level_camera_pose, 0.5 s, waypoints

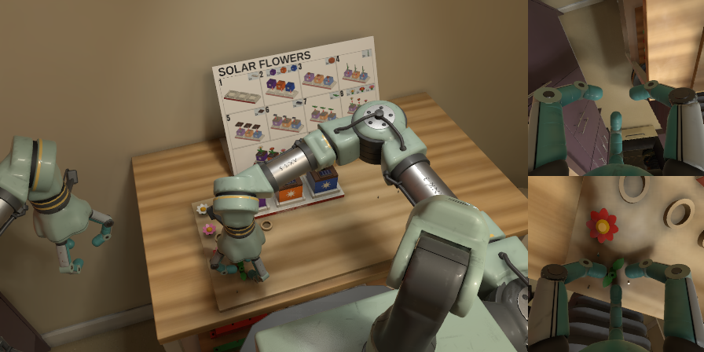R -67 827 511, 0 100 0, 97 0 23, 30, tips 0 -23 133, 19 11 133, -20 11 133. L -366 701 476, 0 100 0, 82 -1 57, 42, tips 0 29 133, 25 -14 133, -25 -14 133. Base. Camera 847, -2 73 69, 100 3 0
R483707378500600500597500523030t500500500i500500500m500500500 L409675369500600500582499557042t500500500i500500500m500500500 B500500500

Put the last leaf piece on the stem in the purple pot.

R483708378500600500597500522020t500506500i496498500m504498500 L409675369500600500582500557042t500500501i501500500m499500500
